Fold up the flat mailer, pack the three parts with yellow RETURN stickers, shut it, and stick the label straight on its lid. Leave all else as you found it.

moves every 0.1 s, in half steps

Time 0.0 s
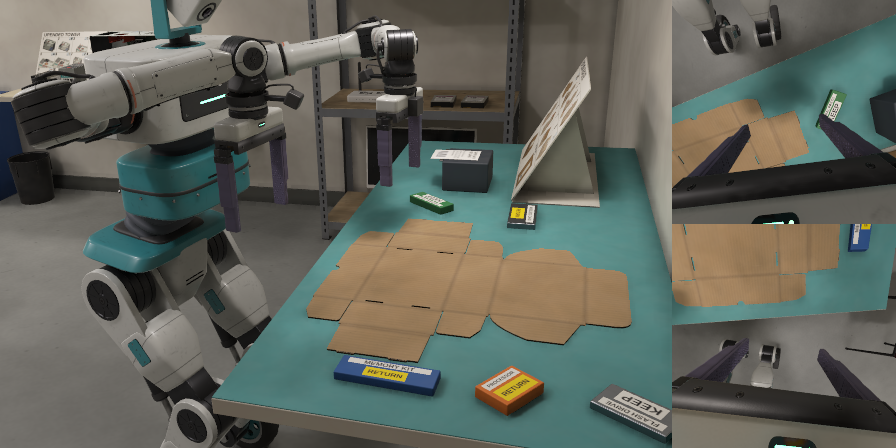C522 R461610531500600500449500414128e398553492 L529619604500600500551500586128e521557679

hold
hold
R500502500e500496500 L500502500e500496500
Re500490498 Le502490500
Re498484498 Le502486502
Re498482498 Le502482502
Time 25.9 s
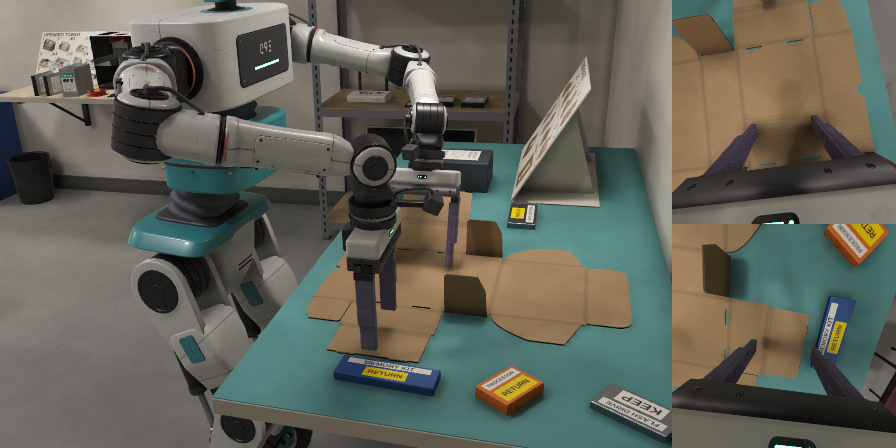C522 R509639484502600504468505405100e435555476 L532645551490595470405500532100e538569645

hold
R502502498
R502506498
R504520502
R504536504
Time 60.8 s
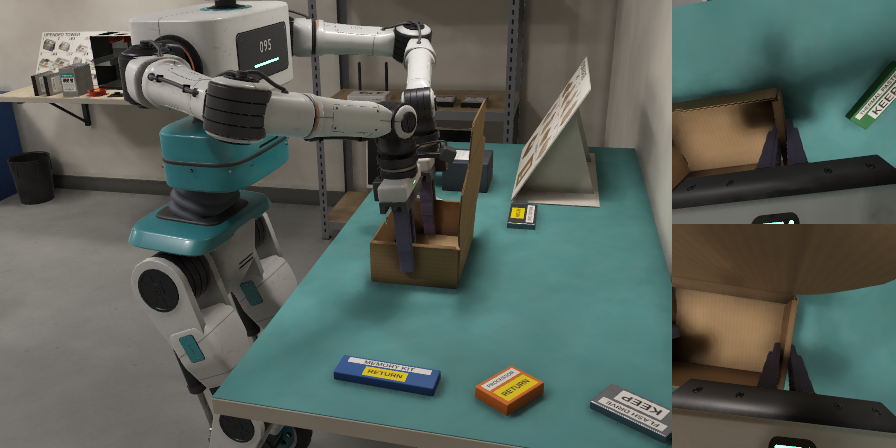C522 R526639534509600499470502405014e463554488 L543645588509600497530500595009e541559663

R502496498
R502496500
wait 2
R504500502502500498497
R504500502502500498497
hold
R502500502502500498497
R502500502502500498497
hold
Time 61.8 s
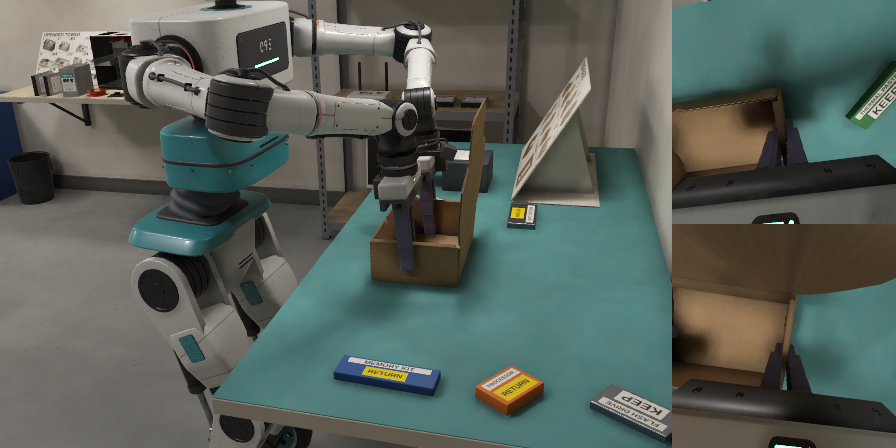C522 R525638533508600497470499405009e464553489 L543645588509600496530501595009e541559663

hold
R504512502
R504526502
R502534502
R502544502500500500500
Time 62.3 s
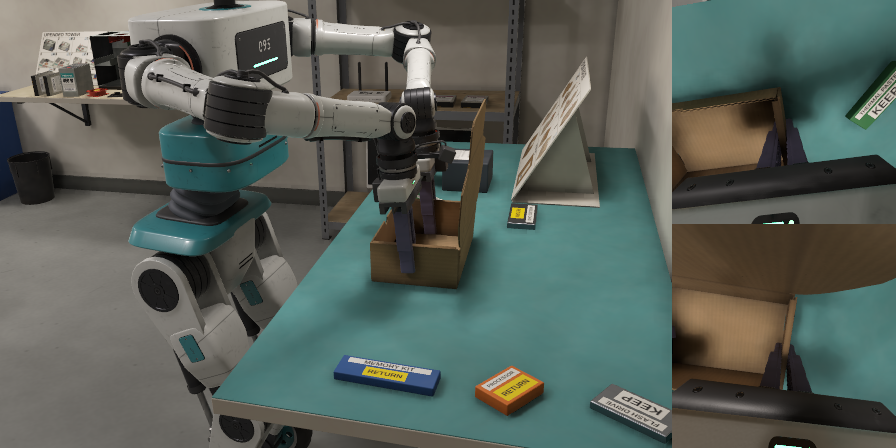C522 R526639533509600497470499405009e464554489 L543645588509600497530500596009e541559662

R500554502
R500558502
R498548502
hold
hold
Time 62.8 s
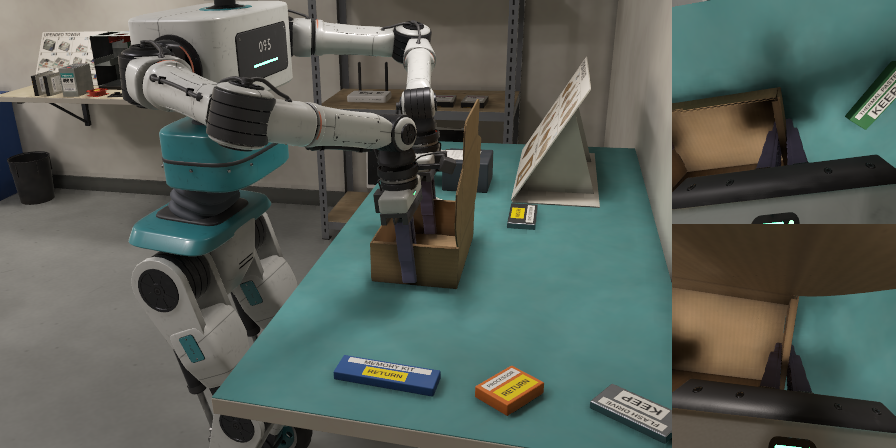C522 R526644533510599496470499405009e465556489 L543645588509600497530500596009e541559663

hold
R496530504502500504521 L500526508502500502521
hold
hold
R496528504 L500520498
hold
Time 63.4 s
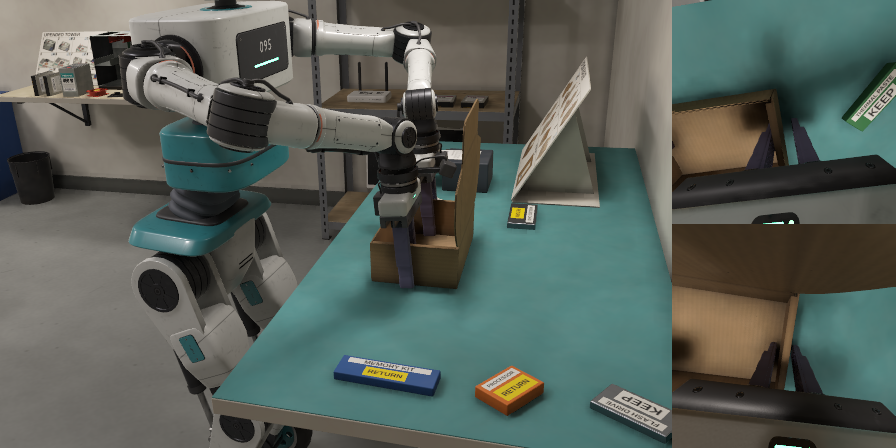C522 R526645533508600497470499405028e465557489 L543645590509600498529499596028e541559663

hold
R502510506 L498512492
R502472506 L498474488
R504428504 L500428484498500502500
R502396496502500508500 L502396492502500508500
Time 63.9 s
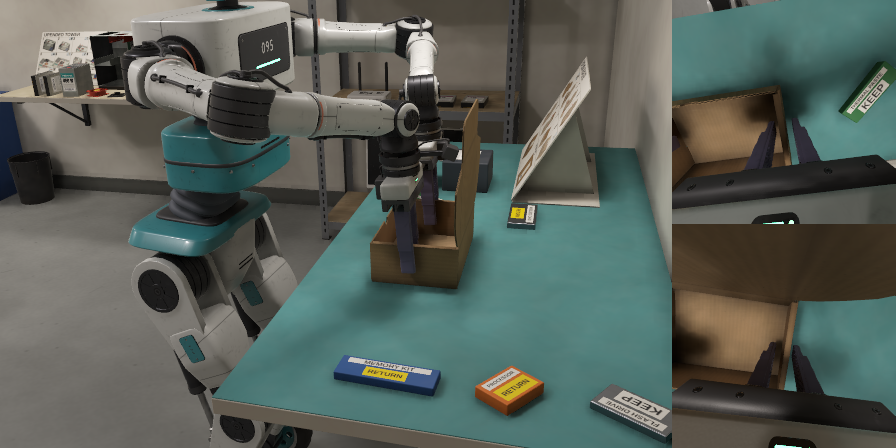C522 R526635533507600498470500404030e464553489 L543635588507600498530500596030e542556663

R498398502504500516500 L498398496504500516500
R504438518504500514500 L494438480
R511482532 L491480468502500504500
R507514524 L491512474
R502530510 L498530490
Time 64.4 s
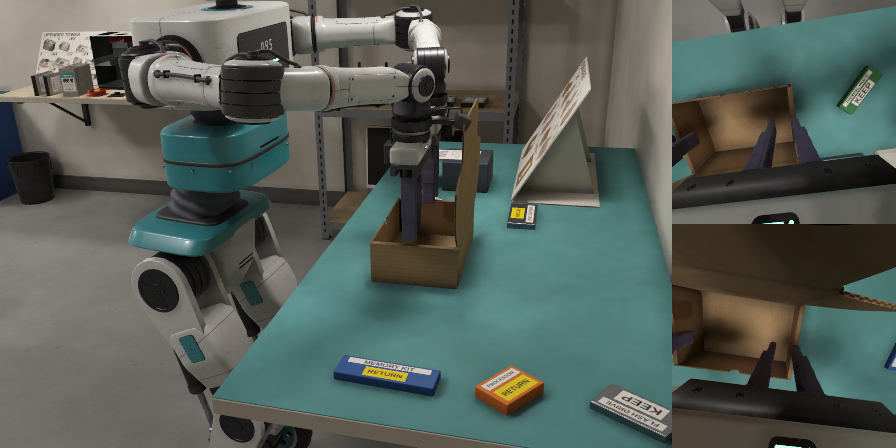C522 R527626538500600500471500404030e468548492 L541626583500600500530499595030e542550658

R502538500 L500538498
R500538500 L500538500
R500538498 L500540502500500502500
hold
R498536498
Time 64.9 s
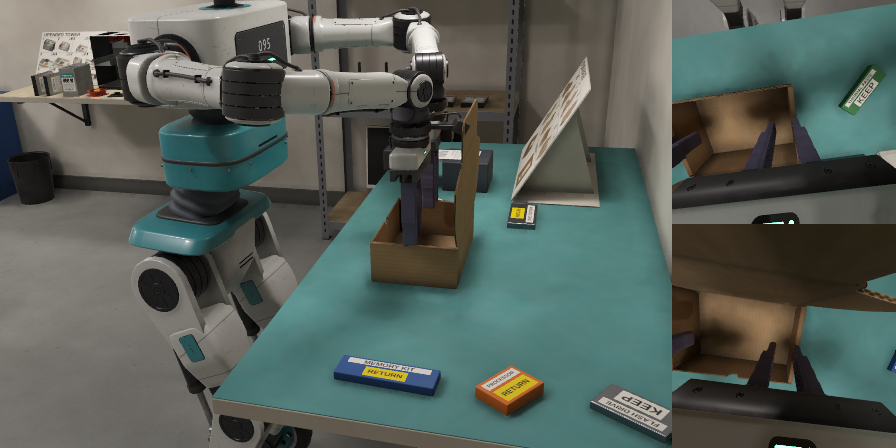C522 R528627538501600498470499404030e469549493 L541627583501600501530499596030e541551656

hold
hold
R498502498504500502539e492492494 L500504502498500504540e502494508
R496472492506504502500 L502474508498496504540
R489460470504530500500 L515452544496474500540
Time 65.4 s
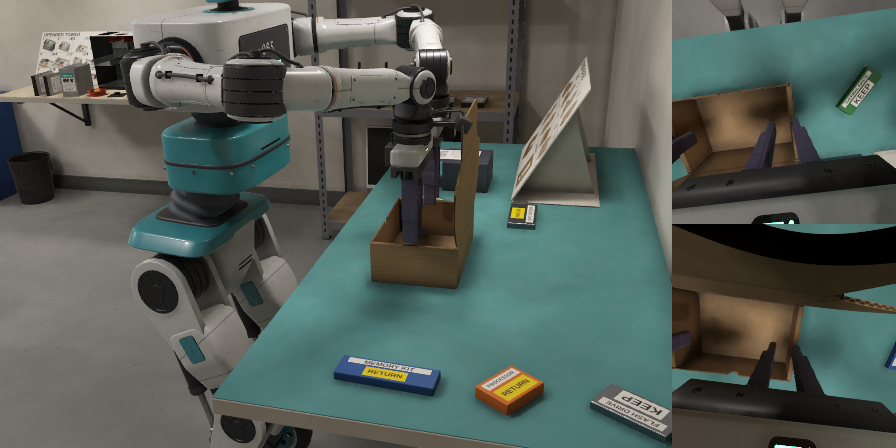C522 R527624536499600500467499406038e469547492 L542624584500600501526499597030e542549657

R479464446502558498500 L526446587496452498540
R473486435502572498500 L538460611498438500540
R472500429500576500500 L548476611500432502540
R472504427500576502500 L562488593500428502531
R472504429500576500500 L576498568502424502500
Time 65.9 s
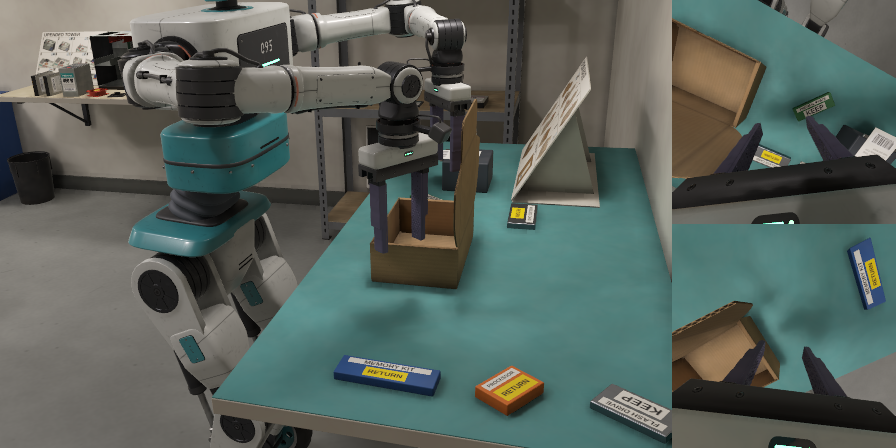C522 R520621518500600500414500449069e455546483 L556615611500600499465501594082e539545684

R474506427500576500500e451498477 L591510536502422500500e498498508
R478506424500576502500e458498481 L602520510502422500500
R484504424500576500500e464502485 L612526488500422500500
R484504424500576500500e466504487 L611532476500426498500
R488504430500570500500e472498491 L599528462502440498500
